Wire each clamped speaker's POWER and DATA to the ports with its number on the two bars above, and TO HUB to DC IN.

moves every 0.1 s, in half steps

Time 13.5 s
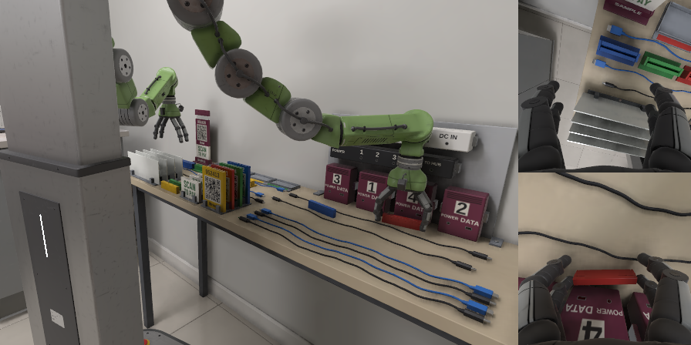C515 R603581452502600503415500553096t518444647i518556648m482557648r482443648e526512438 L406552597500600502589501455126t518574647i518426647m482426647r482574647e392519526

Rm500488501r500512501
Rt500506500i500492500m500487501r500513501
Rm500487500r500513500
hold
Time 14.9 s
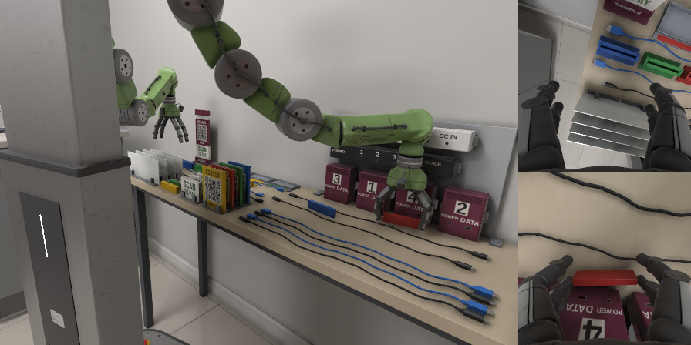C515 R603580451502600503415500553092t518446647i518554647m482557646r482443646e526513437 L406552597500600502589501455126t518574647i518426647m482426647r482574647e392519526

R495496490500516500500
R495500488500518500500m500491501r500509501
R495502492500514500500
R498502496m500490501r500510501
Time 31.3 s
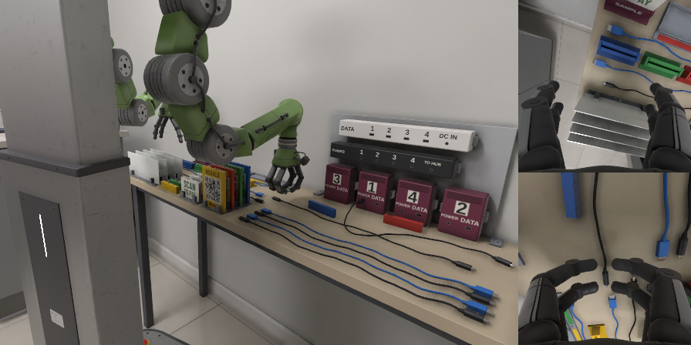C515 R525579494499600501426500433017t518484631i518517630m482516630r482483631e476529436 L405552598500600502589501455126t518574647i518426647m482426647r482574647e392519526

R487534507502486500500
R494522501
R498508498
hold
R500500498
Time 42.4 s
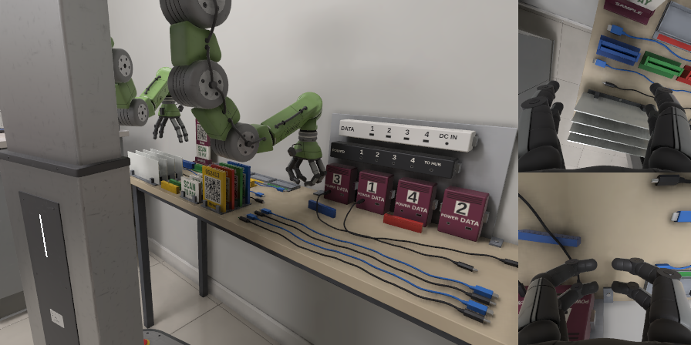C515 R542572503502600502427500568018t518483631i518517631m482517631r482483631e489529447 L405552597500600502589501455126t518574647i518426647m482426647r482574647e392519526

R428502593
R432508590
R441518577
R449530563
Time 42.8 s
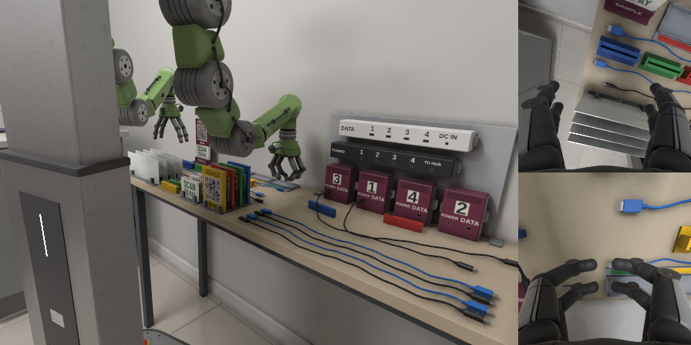C515 R528576521502600501427501568018t518483631i518517631m482517631r482483631e487528456 L405552598500600502589501455126t518574647i518426647m482426647r482574647e392519526

R464534543
R478530526
R491520511
hold
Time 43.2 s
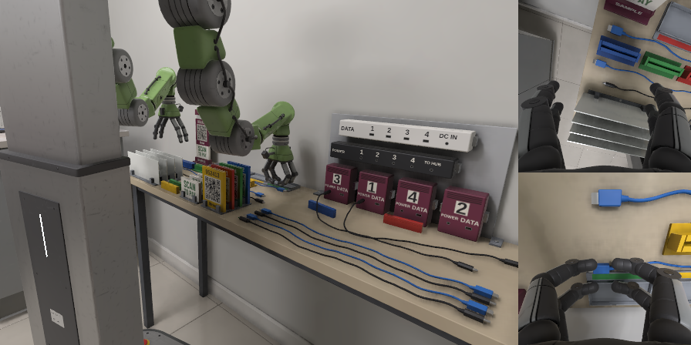C515 R524581527501600501427500568018t518483631i518517631m482517631r482483631e486528459 L405552598500600502589501455126t518574647i518426647m482426647r482574647e392519526

hold
R500500496
hold
hold
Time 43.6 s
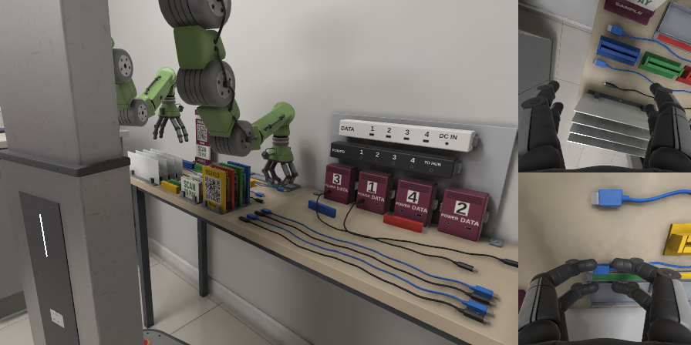C515 R524581527501600502427500568018t518483631i518517631m482517631r482483631e486528458 L405552598500600502589501455126t518574647i518426647m482426647r482574647e392519526

R502504500t500502500i500497500m500497500r500503500
R502508504500498500500t500504500i500494500m500495500r500505500
R502514504t500504500m500495500r500506500
R502518502t500504500i500495500m500495500r500505500
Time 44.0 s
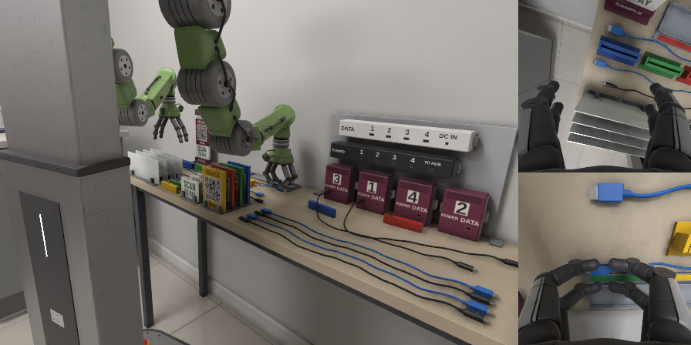C515 R524584528501600501426500567009t518487631i518512631m482512631r482488631e486528459 L405552598500600502589501455126t518574647i518426647m482426647r482574647e392519526

R502518500t500503500
R500514496t500500499i500496498m500497498r500503498
R493508491t500505496i500489494m500489494r500511494
R489502487t500501500i500498499m500498499r500502499
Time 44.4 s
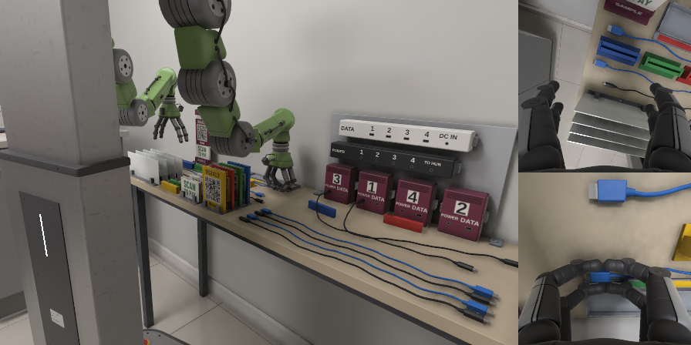C515 R524587527501600501426500567000t518491629i518505628m482506628r482494629e486529458 L405552598500600502589501455126t518574647i518426647m482426647r482574647e392519526

R484502483t500505498i500494497m500493497r500506497
R482506477t500500502i500505503m500503502r500497502
R480506476i500504502
R480500478
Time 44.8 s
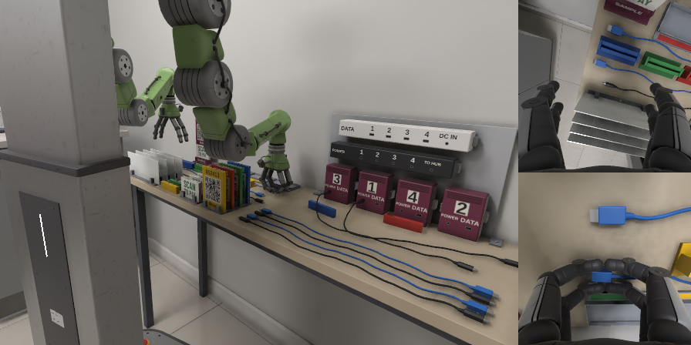C515 R520588523501600502426500567001t518491630i518508630m482508630r482492630e483531454 L405552598500600502589501455126t518574647i518426647m482426647r482574647e392519526

R482498481
R487498485r500499500
R493490491
R500482498
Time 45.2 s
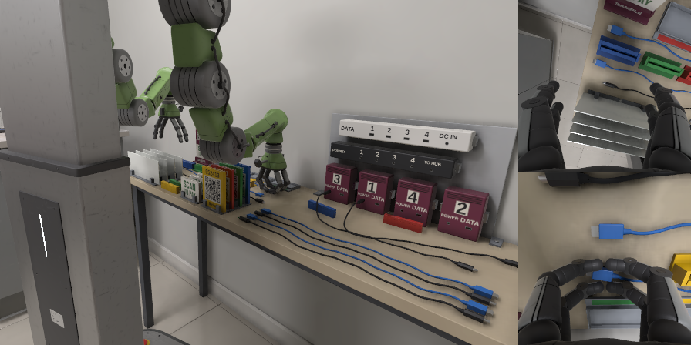C515 R517586520501600502426500567002t518491631i518509630m482509631r482491631e481532451 L405552598500600502589501455126t518574647i518426647m482426647r482574647e392519526

R504474502
R504472502
R502482500
hold
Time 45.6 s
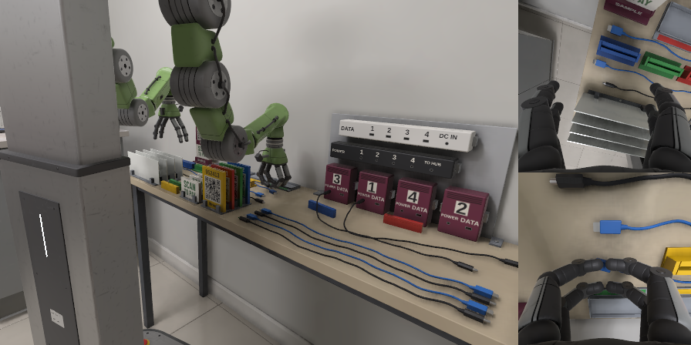C515 R518582521501600502426500567002t518491631i518509630m482509631r482491631e481531452 L405552598500600502589501455126t518574647i518426647m482426647r482574647e392519526

hold
R498498500500514500500t500497500i500503500m500503500r500497500
R494498501500530500500t500492500i500508500m500508500r500492500
R492498501500544500500t500488500i500512500m500511500r500489500
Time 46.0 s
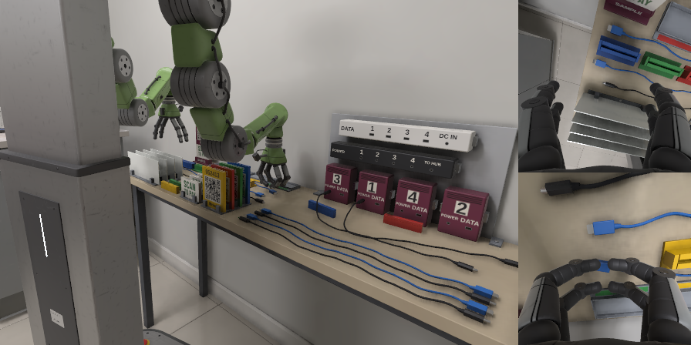C515 R517582521501600501437500577012t518486631i518514630m482514630r482486630e481531452 L405552598500600502589501455126t518574647i518426647m482426647r482574647e392519526

R492498503500552500500t500491500i500509500m500509500r500491500
R492498503500556500500
R492498503500556500500
R494496503500556500500
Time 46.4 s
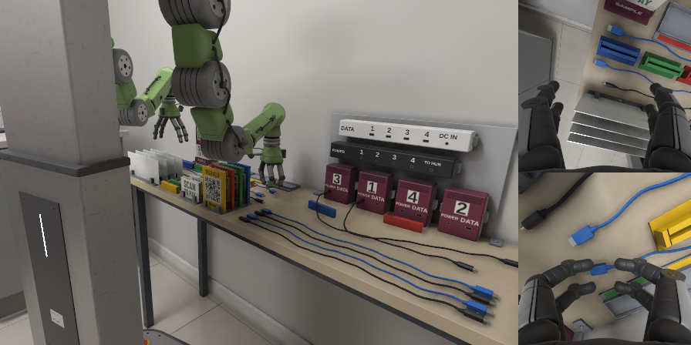C515 R516582522502600500473500596026t518479631i518521631m482521631r482479631e481531453 L405552598500600502589501455126t518574647i518426647m482426647r482574647e392519526

R494498503500558500500
R496500502500558500500
R496500502502556500500
R498498504502556500500
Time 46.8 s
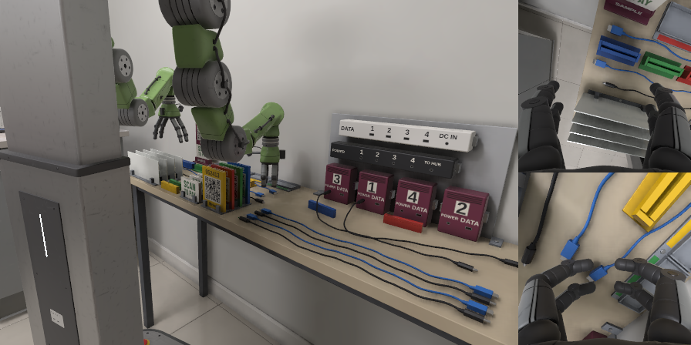C515 R515582523502600500511500599026t518479631i518521631m482521631r482479631e481531454 L405552598500600502589501455126t518574647i518426647m482426647r482574647e392519526

R498500502500556500500
R500502502500558500500
R500500502500556500500
R500500502500550500500
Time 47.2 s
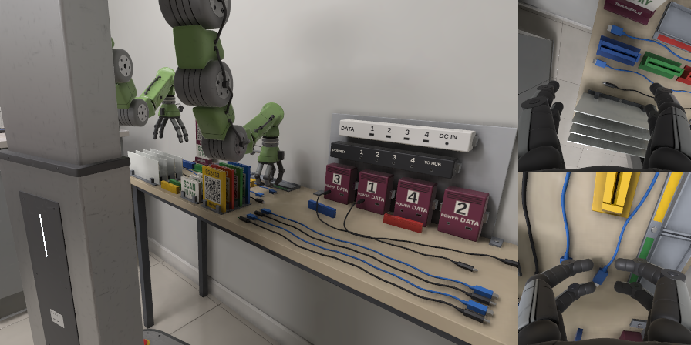C515 R515582524502600499555500584026t518479631i518521631m482521631r482479631e481531455 L405552598500600502589501455126t518574647i518426647m482426647r482574647e392519526

R500500500500544500500
R502500500502534500500
R502500500502522500500
R500500498500512500500
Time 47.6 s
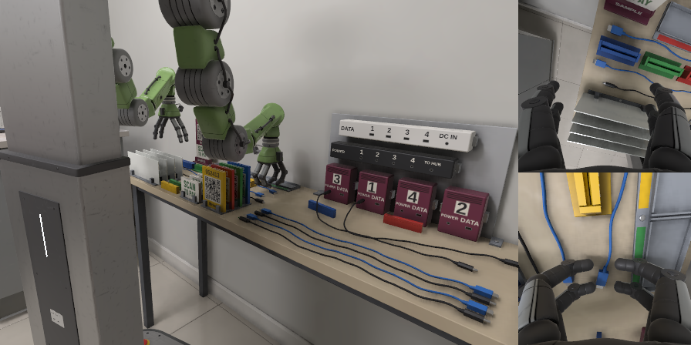C515 R515582524502600499572500569026t518479631i518521631m482521631r482479631e482531455 L405552598500600502589501455126t518574647i518426647m482426647r482574647e392519526

R500500498
hold
R500500498
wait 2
R500500498500506500500t500503500i500498500m500498500r500502500
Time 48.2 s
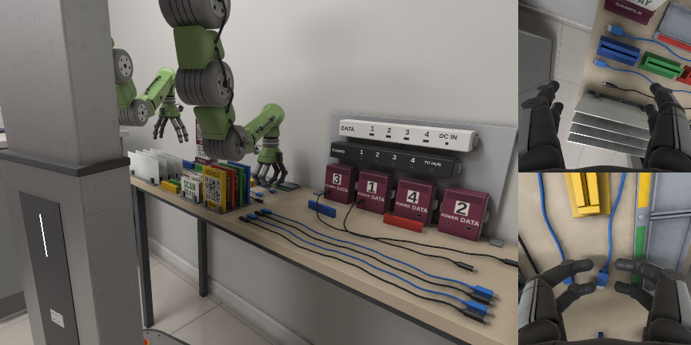C515 R515583524502600499573500568026t518479631i518521631m482521631r482479631e482531456 L405552598500600502589501455126t518574647i518426647m482426647r482574647e392519526

R500502500500516500500t500504499i500496499m500496499r500504499
R500502502502524500500t500502500i500498500m500498500r500502500
R498504502502526500500t500503498i500496498m500496498r500504498
R498502502500524500500t500499500i500501500m500501500r500499500
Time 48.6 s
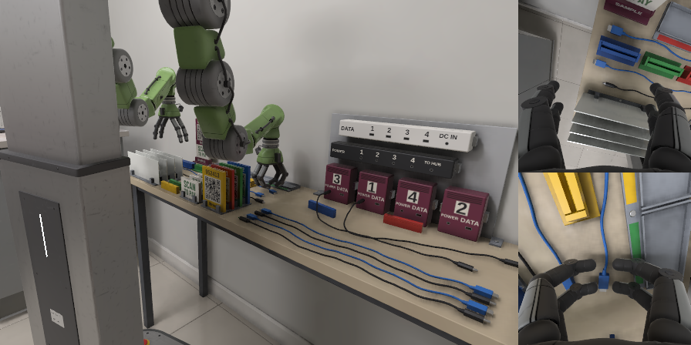C515 R515584525501600499582499557020t518482630i518518630m482518630r482482630e482531456 L405552598500600502589501455126t518574647i518426647m482426647r482574647e392519526

R500502500500520500500i500501501
R500506498r500498501
R500510498
R500514498
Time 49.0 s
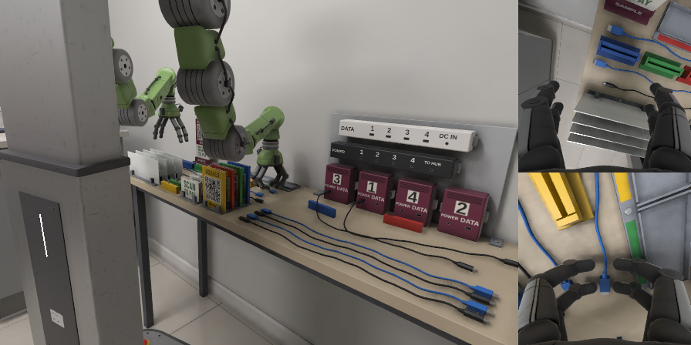C515 R515586525501600499587500549022t518481630i518519631m482519630r482481630e482531456 L405552598500600502589501455126t518574647i518426647m482426647r482574647e392519526

R500516498
R500512498
R500508498
R500506498
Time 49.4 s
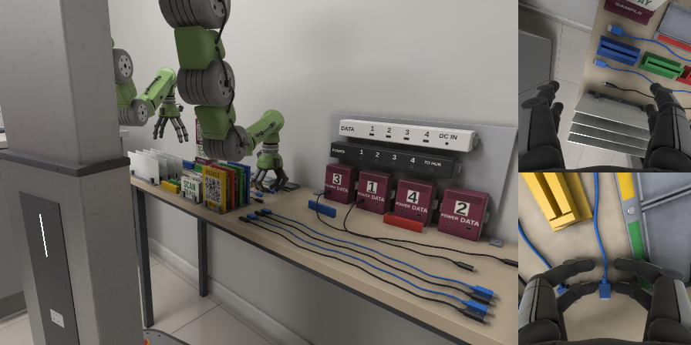C515 R515588525501600499587499550022t518481630i518519630m482519630r482481630e482531456 L405552598500600502589501455126t518574647i518426647m482426647r482574647e392519526

hold
hold
Rt500504500i500498500m500498500r500502500
Rt500506500i500495500m500496500r500505500
hold
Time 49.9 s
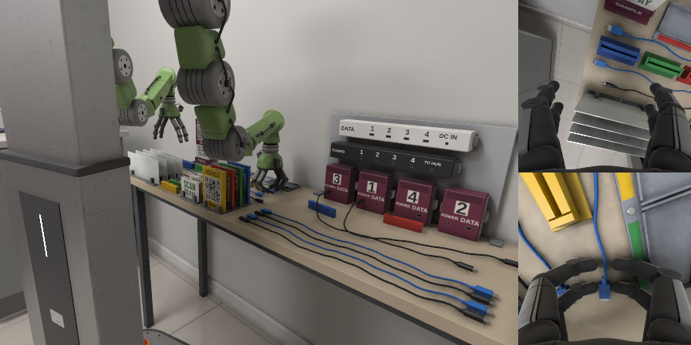C515 R515588526501600499587499550015t518485630i518516630m482517630r482484630e482531456 L405552598500600502589501455126t518574647i518426647m482426647r482574647e392519526

Ri500496500m500496500r500505500
Rt500502501i500496501m500499501r500502501
Ri500496500m500501500r500499500
Rt500503500i500496500
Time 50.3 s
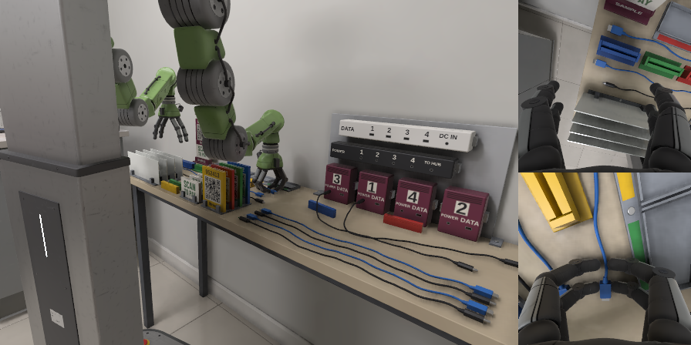C515 R515588525501600499587499550007t518488630i518511630m482517631r482485631e482531456 L405552598500600502589501455126t518574647i518426647m482426647r482574647e392519526

Rt500503500i500495500
Rt500503500
Rt500503500i500496500
Rt500503500i500495500
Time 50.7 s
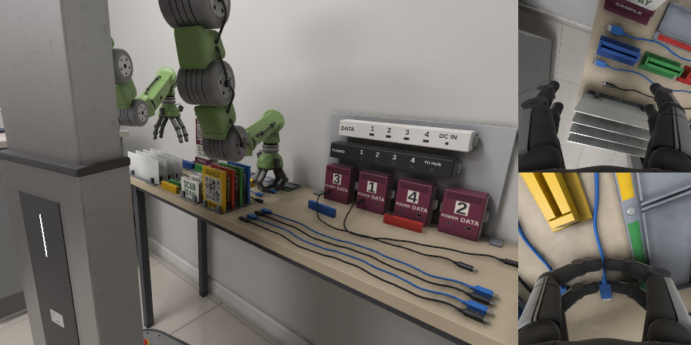C515 R515588526501600499587499550001t518491630i518508630m482517630r482484630e482531456 L405552598500600502589501455126t518574647i518426647m482426647r482574647e392519526

Rt500503500
Rt500503500i500495500
Rt500503497i500493496m500493497r500507497
Rt500511491i500481486m500481489r500519489
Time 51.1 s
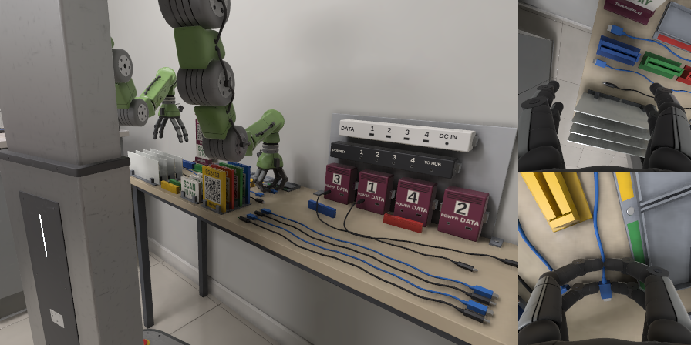C515 R515588526501600499587499550000t518491631i518507631m482515630r482486630e482531456 L405552598500600502589501455126t518574647i518426647m482426647r482574647e392519526

Rt500518485i500472476m500472480r500528480
Rt500520484i500471474m500471478r500530477
hold
Rt500518486
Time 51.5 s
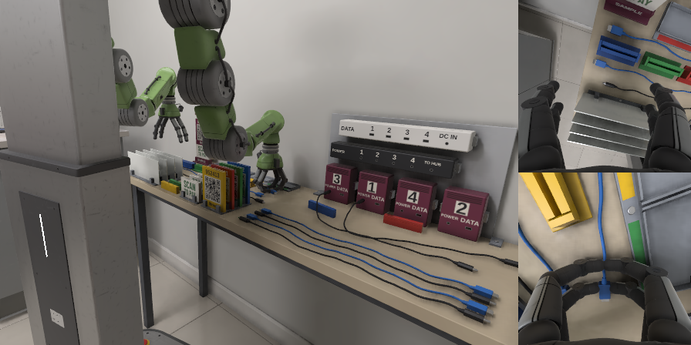C515 R515588525501600499587499550000t518494629i518505629m482514629r482485630e482531456 L405552598500600502589501455126t518574647i518426647m482426647r482574647e392519526

hold
Ri500472476
hold
hold
Rt500518486
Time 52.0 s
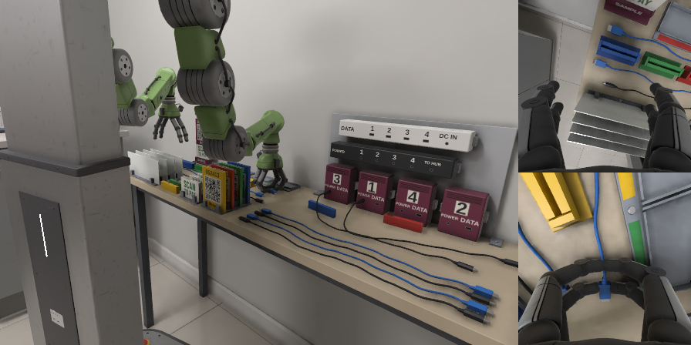C515 R515588525501600499587500550000t518494629i518503629m482514629r482486630e482531456 L405552598500600502589501455126t518574647i518426647m482426647r482574647e392519526

hold
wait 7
R502470496
R509440487500496500500
R529426465500484502500
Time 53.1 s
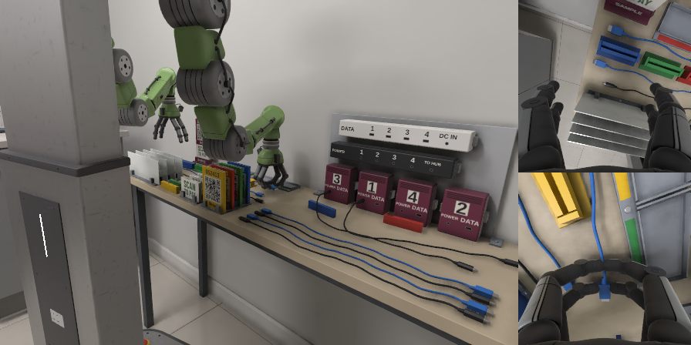C515 R516582524502600499586499551000t518494629i518504629m482514629r482486630e482531456 L405552598500600502589501455126t518574647i518426647m482426647r482574647e392519526

R549424440500474502500r500531476
R562428426500468500500
R567436420500464500500m500471478
R573454415498464500500e516474475 Le500500502
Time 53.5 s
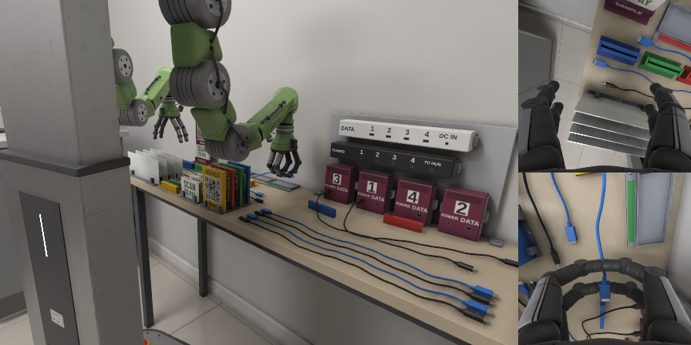C515 R528568510501600500573499568000t518494629i518504629m482514629r482486630e485529450 L405552598500600502589501455126t518574647i518426647m482426647r482574647e392519526

R577468413498466500500e516468473 Le500502502
R581476411498468500500e518472474 Le500502500
R580480409498468498500
R580482409498468498500
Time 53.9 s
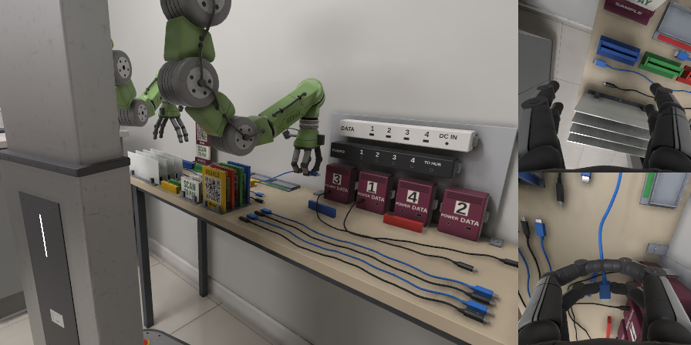C515 R545562492501600500554500584000t518494629i518504629m482514629r482486630e488524445 L405552597500600502589501455126t518574647i518426647m482426647r482574647e392519526

R583484410500468498500
R583488410500464498500
R581490411498460498500
R581496411498454498500
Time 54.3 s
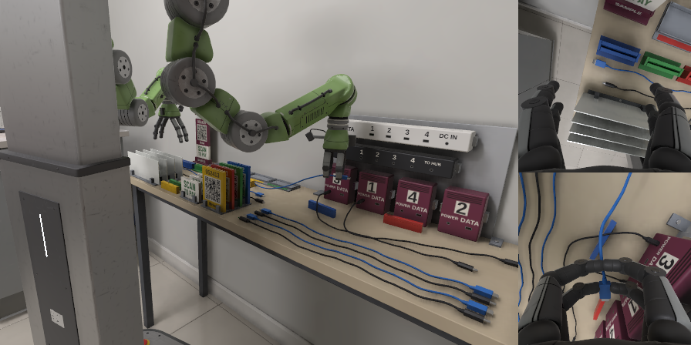C515 R562560473501600500530499595000t518494629i518504629m482514629r482486630e495520441 L405552598500600502589501455126t518574647i518426647m482426647r482574647e392519526

R581502411500448498500
R581504411500446498500
R581504411498446498500
R581506415498446498500
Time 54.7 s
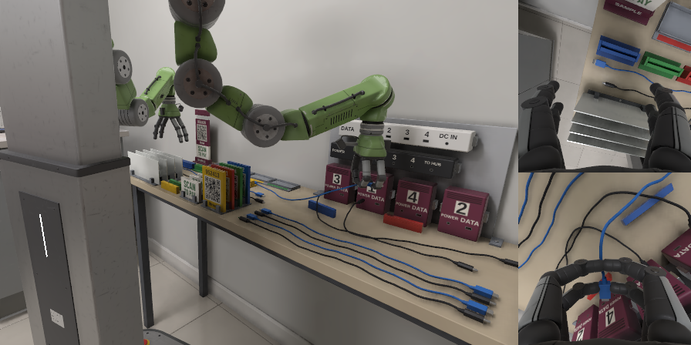C515 R578560456501600501496499600000t518494629i518504629m482514629r482486630e506516437 L405552597500600502589501455126t518574647i518426647m482426647r482574647e392519526

R577510421500444498500
R563520438500444498500
R550530457500442498500
R542538474500442498500
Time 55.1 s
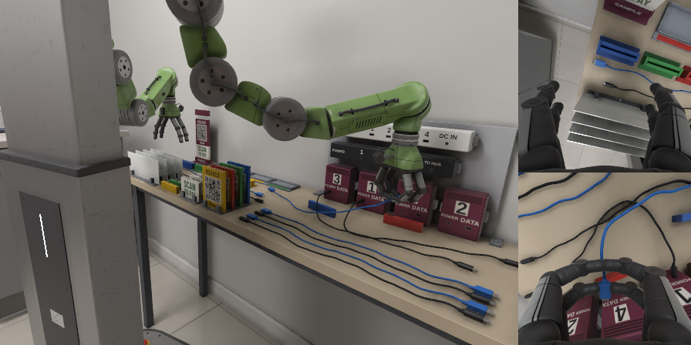C515 R595565440500600501451499587000t518494629i518504629m482514629r482486630e518512433 L406552597500600502589501455126t518574647i518426647m482426647r482574647e392519526

R541542484500446496500
R541552506502460496500
R542556526503478494500
R535546533
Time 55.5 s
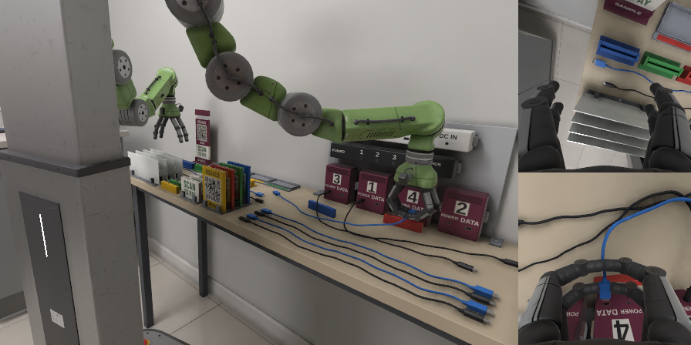C515 R604576441501600503427499569000t518494629i518504629m482514629r482486630e526509433 L406552597500600502589501455126t518574647i518426647m482426647r482574647e392519526

R525530528502498496500
R512514517
hold
hold
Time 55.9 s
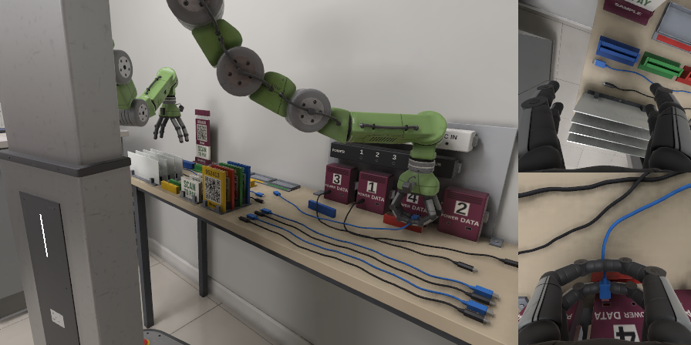C515 R608581445502600503427499568000t518494629i518504629m482514629r482486630e530507435 L406552597500600502589501455126t518574647i518426647m482426647r482574647e392519526

hold
hold
hold
R496498500
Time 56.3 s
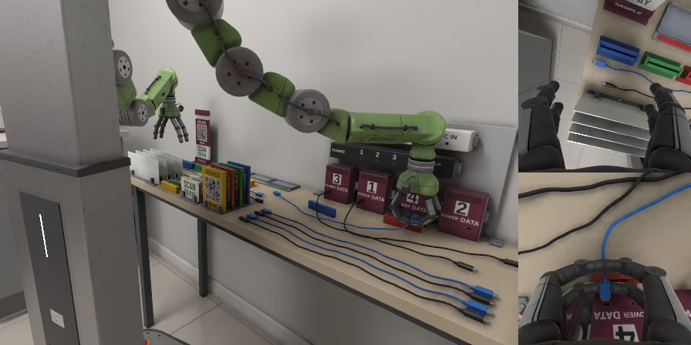C515 R608581445502600503427500568000t518494629i518504629m482514629r482486630e530507435 L406552597500600502589501455126t518574647i518426647m482426647r482574647e392519526

hold
hold
R498496500
hold
R498498500
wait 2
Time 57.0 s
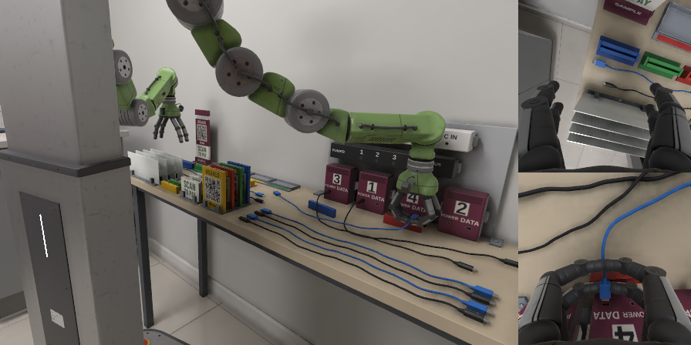C515 R607581445503600503427500568000t518494629i518504629m482514629r482486630e529508435 L406552597500600502589501455126t518574647i518426647m482426647r482574647e392519526

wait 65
R498498500
R503498506
R509500513
R509500513
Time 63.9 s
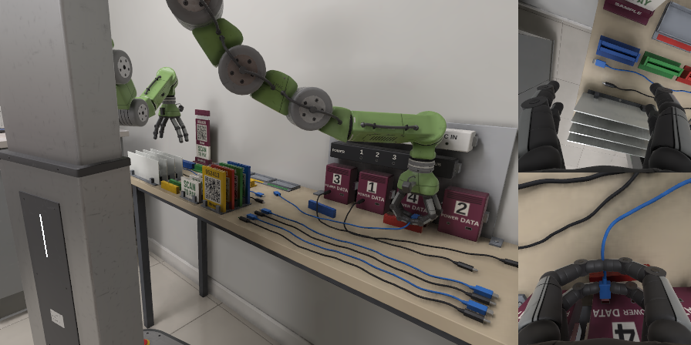C515 R609581447502600503427500568000t518494629i518504629m482514629r482486630e531506436 L406552597500600502589501455126t518574647i518426647m482426647r482574647e392519526

R505502508
R503502506
R500502504
R502498504
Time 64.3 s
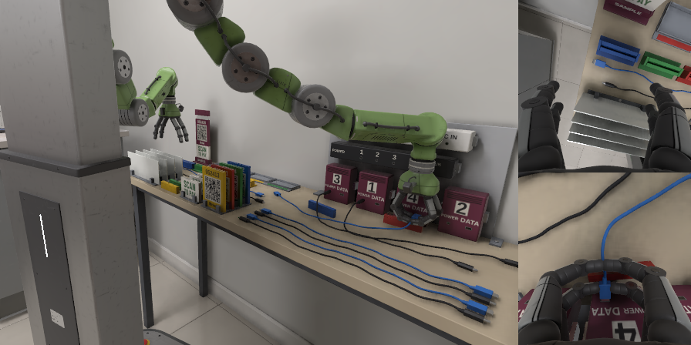C515 R610582448502600503427500568000t518494629i518504629m482514629r482486630e533505436 L406552597500600502589501455126t518574647i518426647m482426647r482574647e392519526

R505498506502500498500
R507496507
R507496509504500496500
R509494511
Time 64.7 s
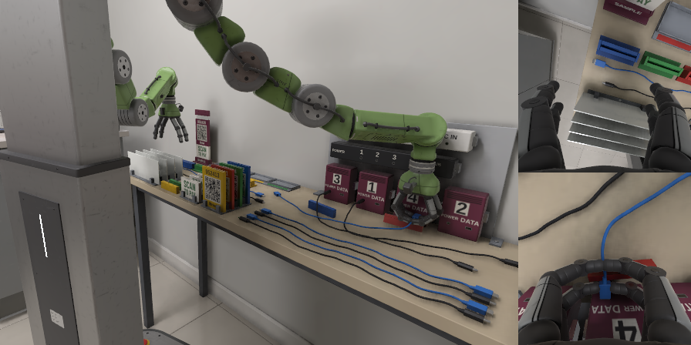C515 R611582449504600505427500568000t518494629i518504629m482514629r482486630e533505436 L406552597500600503589501455126t518574647i518426647m482426647r482574647e392519526

R511494511
R511492513502500498500
R511492513
hold
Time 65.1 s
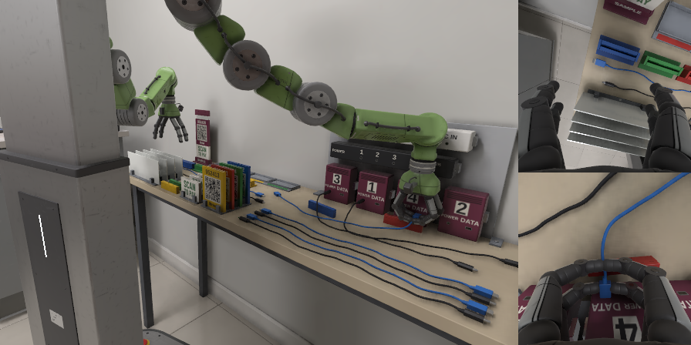C515 R611582449505600506427499569000t518494629i518504629m482514629r482486630e534504437 L405551597500600503589501455126t518574647i518426647m482426647r482574647e392519526

hold
hold
R507492507t500516488i500475479m500473480r500528479
R502492504t500505495i500489491m500484491r500517490
